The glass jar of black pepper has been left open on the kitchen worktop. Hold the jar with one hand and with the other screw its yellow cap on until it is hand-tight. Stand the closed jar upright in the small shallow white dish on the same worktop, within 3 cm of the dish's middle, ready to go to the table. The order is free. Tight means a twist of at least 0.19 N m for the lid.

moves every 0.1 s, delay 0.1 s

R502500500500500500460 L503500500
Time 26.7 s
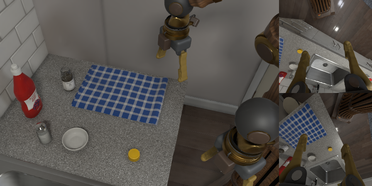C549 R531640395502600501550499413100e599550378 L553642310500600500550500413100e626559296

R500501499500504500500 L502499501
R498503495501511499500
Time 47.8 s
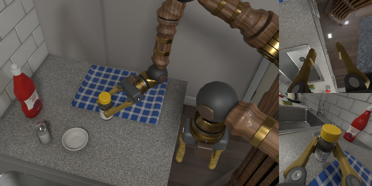C549 R479674381418524448446499584038e544589429 L540647325501600500598499481060e603594281

R553499450500487500500 L487510518500469501500
R553500450500487500500e492505465 L488511518500469501500
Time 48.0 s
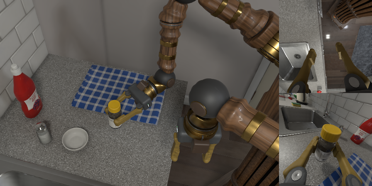C549 R489674370423524441439499579038e543588424 L536649328500600500600500504060e600595287

R553500450500487500500e493506462 L489510516500471500500
R553499450500487500500e494507461 L490510515500473500500
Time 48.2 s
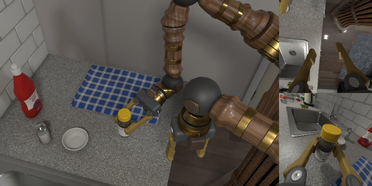C549 R497674362427524436434499575038e542588419 L534651331500600500598500521060e599596291

R553499451500487500500e495508461 L492509512500477501500
R552499451500487500500e496508460 L494508510500481501500
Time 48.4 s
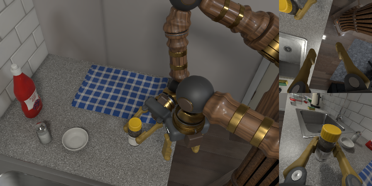C549 R503674356431524432430499571038e542588416 L532652333501600500595499532060e598597293

R550500454500487500500e497509460 L497506508500485501500
R546499457500488500500 L498505506500488501500
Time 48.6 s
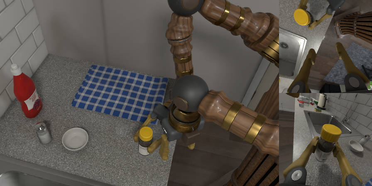C549 R512674347436524427425499566038e541589411 L531654335501600500590500543060e597598296

R538499465499490500500 L500503504
R529499474499493500500 L501502503500496500500
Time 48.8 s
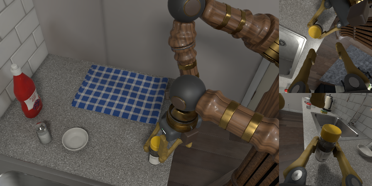C549 R519674340441524423421499561038e541589405 L530655336500600500587500550060e597598298

R520500484500495500500
hold
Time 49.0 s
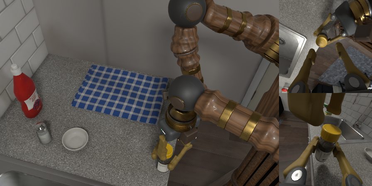C549 R524674335444524420418499557038e541590401 L529655336500600500585500552060e597599299

hold
L504499500
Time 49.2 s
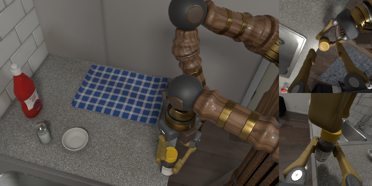C549 R526674333446524419417499556038e541590399 L529655336501600500585500553060e597599299

hold
hold
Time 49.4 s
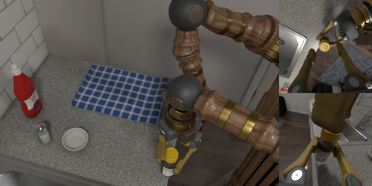C549 R526674333446524419417499555038e541590399 L529655336501600500585500553060e597599299

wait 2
L504499500
R502500501 L505499501
hold
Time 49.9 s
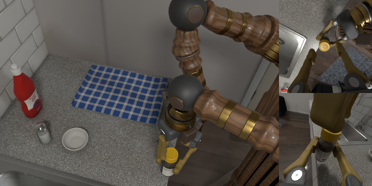C549 R526674333446524419417499555038e541590399 L529655336501600500585500553060e597599299

hold
hold
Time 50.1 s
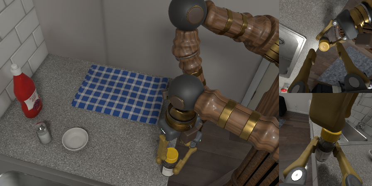C549 R526674333446524419417499555038e541590399 L529655337501600500585500553060e597599299

L504500500
L503504500
L503510499500500501500
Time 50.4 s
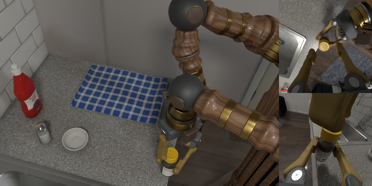C549 R526674333446524419417499555038e541590399 L529655336500600500585500553060e597599299

L502517499
L501522499501500501500
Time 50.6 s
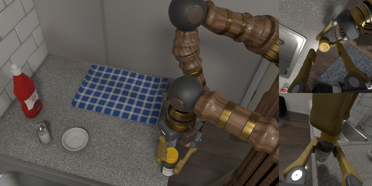C549 R526674333446524419417499555038e541590399 L529657336500600500585500553060e597599299

L501521499
L502517499
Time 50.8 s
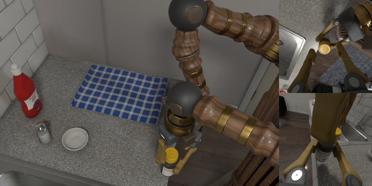C549 R526674333446524419417499555038e541590399 L529660336500600500585500553060e596600298

L502511500
L503505500
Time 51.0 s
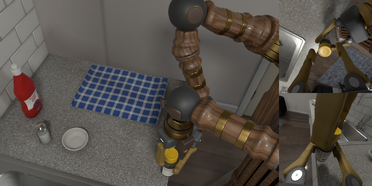C549 R526674333446524419417499555038e541590399 L529663336500600501585500553060e596602297

hold
hold
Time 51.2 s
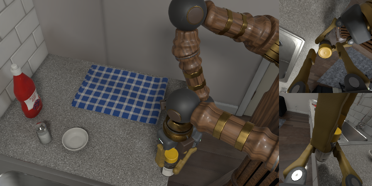C549 R526674333446524419417499555038e541590399 L529664336500600501585500553060e596602297

L503499500500500500460
L503499500500500500460
L503499500500500500460
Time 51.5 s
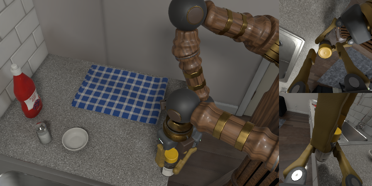C549 R526674333446524419417499555038e541590399 L529664336500600501585500553050e596602297

L504500501500500500460
hold
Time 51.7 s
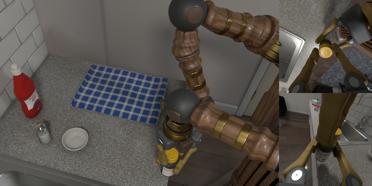C549 R526674333446524419417499555038e541590399 L528664336500600501585500553038e596602297

hold
hold
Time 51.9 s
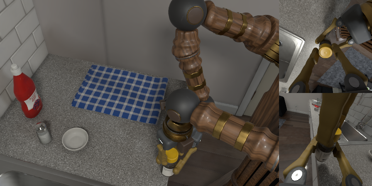C549 R526675333446524419417499555038e541591399 L529664336500600501585500553037e596602297

hold
L504500500500515501500e494517505
L503500500500532501500
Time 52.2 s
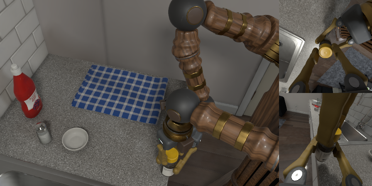C549 R526675333446524419417499555038e541591399 L529664336500600501585500553037e596602297

L504500500500551501500
L503500500500562501500
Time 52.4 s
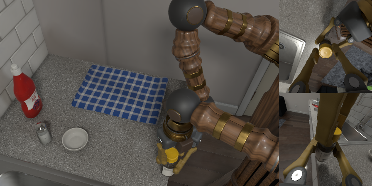C549 R526675333446524419417499555038e541591399 L529664336499600501591500541037e596603297

L504500501500569501500e494516507
L503500501499572501500e495518507
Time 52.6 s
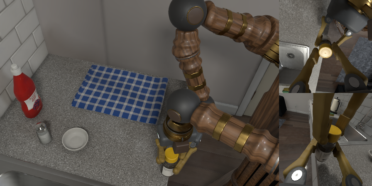C549 R526674333446524419417499555038e541591399 L529664336499600501600500510037e596604296

L503501501500573501500
L503501500500573501500
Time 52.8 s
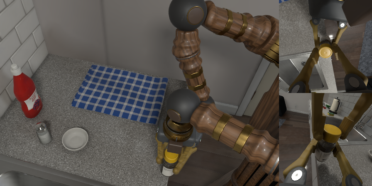C549 R526674333446524419417499555038e541591399 L529664336500600501596501471037e595605296

L503501500500574501500e496516506
L504500500500574501500
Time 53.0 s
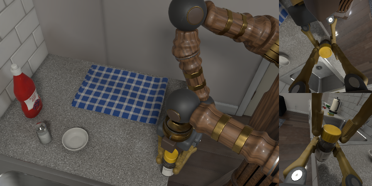C549 R526675333446524419417499555038e541591399 L529664336500600501576501435037e595606296

L504500501500574501500
L504500501500573501500e495516507
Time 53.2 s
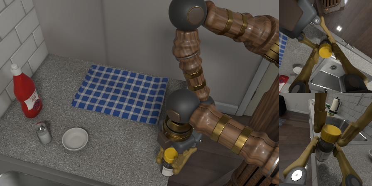C549 R526675333446524419417499555038e541590399 L529664336500600500534500406037e595607296

L503500501500573501500
L503501501500574501500
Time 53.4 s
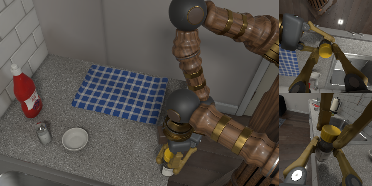C549 R526675333446524419417499555038e541590399 L529664336500600500494500400037e595608296

L503501501500574501500
L504500501500574501500e497512506
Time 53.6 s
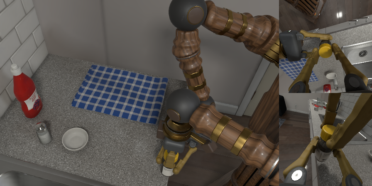C549 R526675333446524419417499555038e541590399 L529665336500600500464500407037e595608296

L504500501500573500500e498514507
R502499500499500500500 L504500501500573500500e496516508
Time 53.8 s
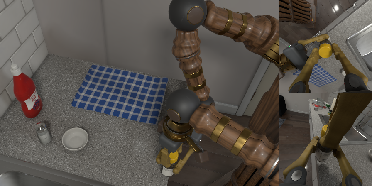C549 R526675333446524419417499555038e541590399 L529665336499600500430499429037e595608295

L503501501500574500500
L503501501500573500500
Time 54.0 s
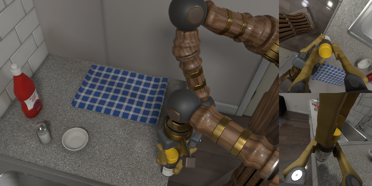C549 R526675333446524419417499555038e541590399 L529665336499600500407499462037e595610295

L503500501500568500500
L504500501500560500500e497512509
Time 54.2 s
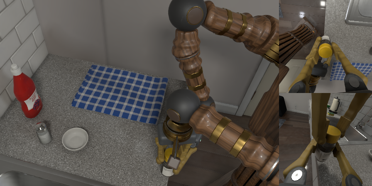C549 R526675333446524419417499556038e541591399 L529665336499600500400499502037e594610295

L504500501501549500500e497512508
L504500501501538500500
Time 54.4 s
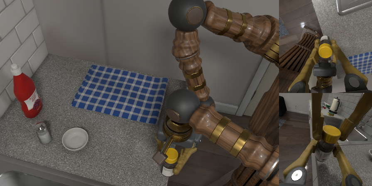C549 R526675333446524419417500556038e541591399 L529665336499600500410499544037e594611295

L504500501501531500500
L504500501500528500500
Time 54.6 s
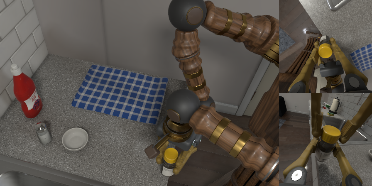C549 R526675333446524419417499556038e541591399 L529665336499600501421499561037e594611295

L504500501500528500500
L504500501500527500500
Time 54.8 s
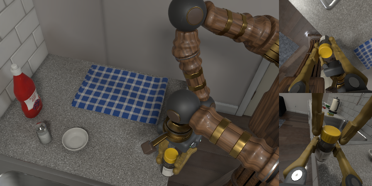C549 R526675333445524420417499556038e541591399 L529665336499600501431499573037e594611295

L504500501500522500500
R502498501500500500500 L504499500500497500500
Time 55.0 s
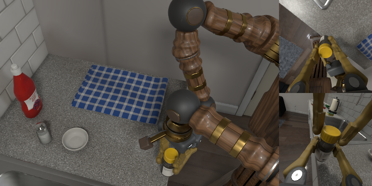C549 R526675333445524420417499556038e541591399 L529665336500600501440499580037e594611295

hold
R501498501
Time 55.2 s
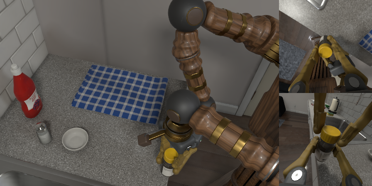C549 R527675333446524419417499556038e541591399 L529665336500600500443499582037e594610295

hold
hold
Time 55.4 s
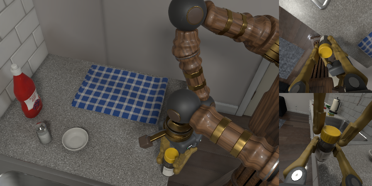C549 R527674333446524419417499555038e541591399 L529665336500600500440499580037e595610295

L503500500500498500523
hold
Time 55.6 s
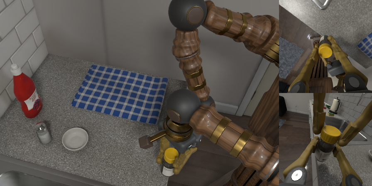C549 R527674333446524419417499555038e541590399 L529665336500600501439499579037e595610295

hold
hold
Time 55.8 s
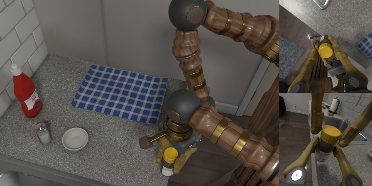C549 R526674333445524420417499556038e541590399 L529665336500600500438499579051e595610295

hold
hold
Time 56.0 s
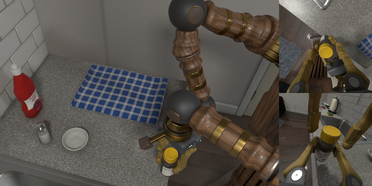C549 R526674333445524420418499557038e541590399 L529665336500600501438499578060e594610295

L504488501
L505475499
L511460493e502488500
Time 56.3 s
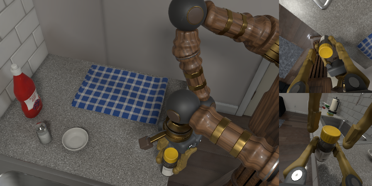C549 R526674333445524420417499556038e541591399 L529664336500600501438499578060e595610295

R501500501 L519452487e506484488
R494500504500502500500 L523456482e508485480
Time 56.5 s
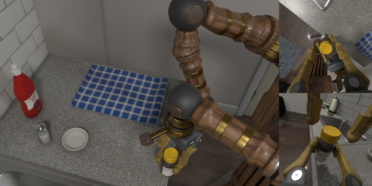C549 R526674333445524420417499556038e541591399 L529659335500600500438499578060e595607294

R484499508500505500500 L523467482e507489480
R469499514500508500500 L517481488e504497488
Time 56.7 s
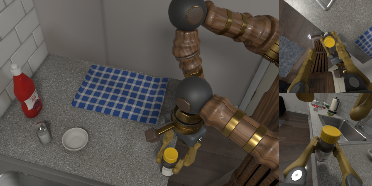C549 R526674333445524420418499557038e541591399 L532651332499600501438499578060e597603290

R456499519500512500500 L510491494
R442499524500515500500
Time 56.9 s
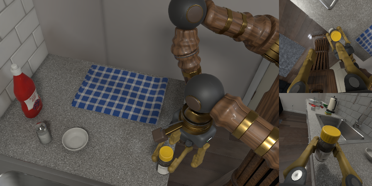C549 R520674335441524423421500561038e541590402 L536647329499600501438499578060e599600285

R432498529500518500500
R425498532500520500500
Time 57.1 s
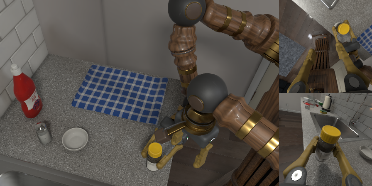C549 R513674338436524427425500566038e541590404 L536646329499600501438499578060e599600285

R423498533500521500500
R424498533500520501500
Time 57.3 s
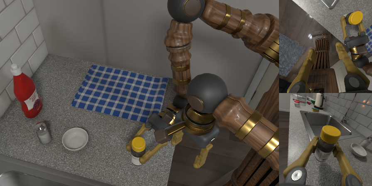C549 R501674343429524434432500573038e540589407 L536646329500600501438499578060e599600285

R426498532500519501500e492519509
R429499531500515500500e490525516
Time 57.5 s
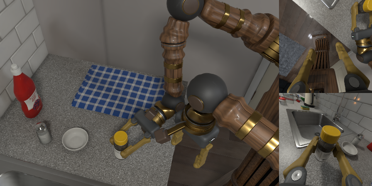C549 R485674349420524444443500582038e540591410 L536646329500600501438499578060e599600285

R431499531500512500500e490527515
R439499528
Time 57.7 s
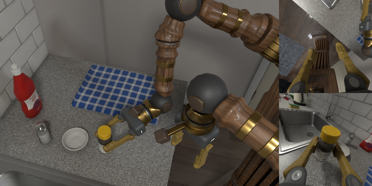C549 R473674354416523451450500586038e539594415 L536646329500600501438499578060e599600285

R449499524
R461499518
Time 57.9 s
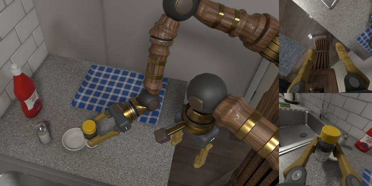C549 R463675358414523454453500588038e538596417 L536646329500600501438499578060e599600285

R471499513 L503499501
R482499509
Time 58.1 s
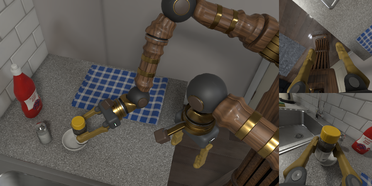C549 R458675361414523455453500589038e538597418 L536646329500600501438499578060e599600285

hold
hold
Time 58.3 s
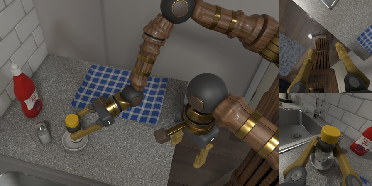C549 R454675362414523455454500589038e537599419 L536646329500600501438499578060e599600285

hold
hold
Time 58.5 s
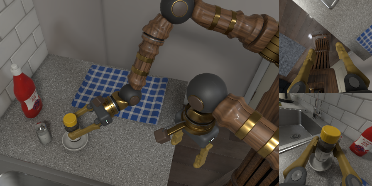C549 R453675363414524455454500589038e537599419 L536646329500600500438499578060e599600285

hold
hold
R502498500
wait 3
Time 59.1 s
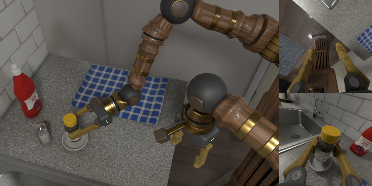C549 R453675363414524455454500589038e537599419 L536646329500600500438499578060e599600285

hold
R502499501
R502502502
R502504502
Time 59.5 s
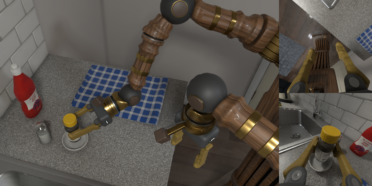C549 R453675362414524455454500589038e537599418 L536646329500600500438499578060e599600285

R501506502
R501506501
